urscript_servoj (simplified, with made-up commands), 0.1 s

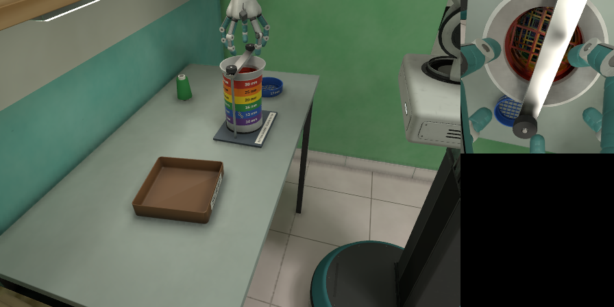R joints 13 29 89 0 61 25, 627 -135 295, 0 0 -100, 79 -62 0, 107, tips 0 -66 147, 55 -18 146, 35 48 147, -34 48 147, -56 -19 147. Torso joints 866. Camera 317 869 671, 29 -74 -61, -95 -32 -6
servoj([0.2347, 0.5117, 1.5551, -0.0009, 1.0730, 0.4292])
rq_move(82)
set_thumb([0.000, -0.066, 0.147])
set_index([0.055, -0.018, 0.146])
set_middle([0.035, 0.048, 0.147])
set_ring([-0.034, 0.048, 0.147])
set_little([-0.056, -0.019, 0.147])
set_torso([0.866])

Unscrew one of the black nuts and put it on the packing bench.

servoj([0.2460, 0.5175, 1.5455, -0.0017, 1.0777, 0.5666])
rq_move(113)
set_thumb([0.000, -0.058, 0.147])
set_index([0.044, -0.014, 0.146])
set_middle([0.028, 0.039, 0.147])
set_ring([-0.027, 0.038, 0.147])
set_little([-0.045, -0.015, 0.147])
